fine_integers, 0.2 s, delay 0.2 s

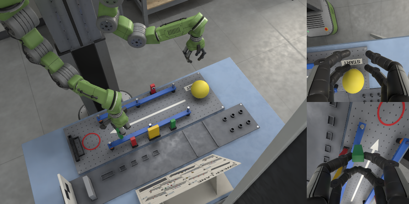R 482 15 142, 1 1 -100, -95 -33 -1, 18, tips 18 -16 146, 18 18 146, -18 4 146, -18 -6 146. L 257 533 140, 0 0 -100, 14 99 0, 32, tips 18 24 147, 18 -24 146, -18 -24 147, -18 24 146. Base. Camera 1096 -37 1325, -49 18 -85, 42 91 -5
48229,1510,14247,-25496,18193,-54,1770,1842,-1597,14569,1842,1773,14553,-1842,385,14627,-1842,-578,14595,25728,53342,14030,-2161,-31314,-6,3154,1799,2368,14661,1842,-2386,14644,-1842,-2397,14655,-1842,2363,14629,0,0,0

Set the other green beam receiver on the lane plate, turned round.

43655,3052,15090,-19224,24854,24,271,1842,431,13593,1842,-1194,13091,-1842,-2729,12582,-1842,2491,12643,25710,53349,14028,-2159,-31322,-19,3137,1799,2375,14660,1842,-2396,14639,-1842,-2346,14645,-1842,2302,14619,-2,-12,-1
